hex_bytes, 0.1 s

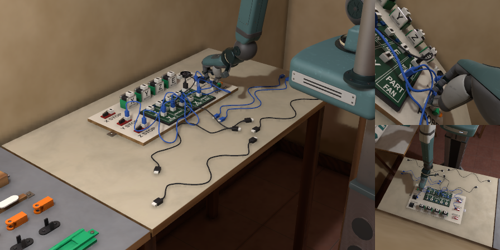R 77 816 1774, -4 95 32, -74 -24 63, 2, tips 16 34 124, 16 57 125, 7 44 65. Base. Camera 867, 0 49 87, 100 1 0

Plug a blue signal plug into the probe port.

8197EA80E800800800FFF800800800800800800800800800800800800
